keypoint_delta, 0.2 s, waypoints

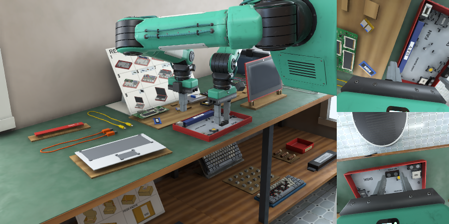R 180 530 1388, 0 100 -1, -71 0 -71, 39. L 41 521 1499, 0 100 0, 79 0 -61, 0. Base. Camera 582, -1 34 94, 100 3 0

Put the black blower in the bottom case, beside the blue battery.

R502501501496499495503499505 L501500501504500496496500501 B500499500
